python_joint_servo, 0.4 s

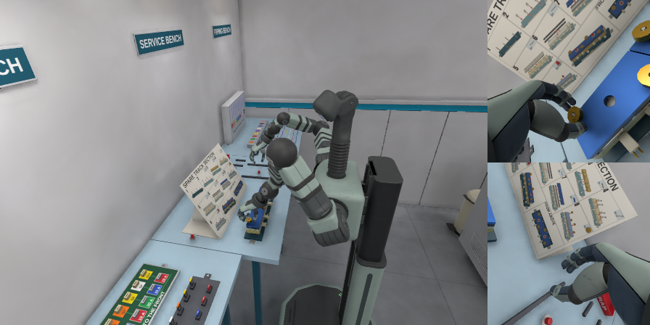R joints 165 81 39 112 71 -15 -82, 433 -371 146, 0 0 -100, 90 43 0, 32, tips 13 17 105, 20 61 105, 5 62 105, -8 34 55. L joints 151 3 53 137 46 8 30, 387 43 85, 0 1 -100, -100 7 0, 30, tips 13 -18 104, 19 -61 105, 5 -61 105, -9 -34 55. Torso joints 671. Base. Camera 143 886 842, 25 -84 -48, -97 -25 -6
right.servo_j([2.885, 1.422, 0.687, 1.959, 1.246, -0.258, -1.423])
right.gripper.move(0.032)
right.move_thumb(0.013, 0.017, 0.105)
right.move_index(0.020, 0.061, 0.105)
right.move_middle(0.005, 0.062, 0.105)
right.move_ring(-0.008, 0.034, 0.055)
left.servo_j([2.640, 0.048, 0.919, 2.397, 0.804, 0.137, 0.530])
left.gripper.move(0.030)
left.move_thumb(0.013, -0.018, 0.104)
left.move_index(0.019, -0.061, 0.105)
left.move_middle(0.005, -0.061, 0.105)
left.move_ring(-0.009, -0.034, 0.055)
torso.move(0.671)
base.move(0.000, 0.000, 0.000)

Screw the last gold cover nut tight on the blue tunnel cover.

right.servo_j([2.885, 1.421, 0.688, 1.960, 1.245, -0.258, -1.422])
right.move_thumb(0.012, 0.016, 0.105)
right.move_middle(0.005, 0.063, 0.105)
right.move_ring(-0.008, 0.034, 0.056)
left.servo_j([2.654, -0.023, 0.937, 2.371, 0.850, 0.073, 0.700])
left.move_index(0.019, -0.062, 0.105)
left.move_middle(0.005, -0.061, 0.106)
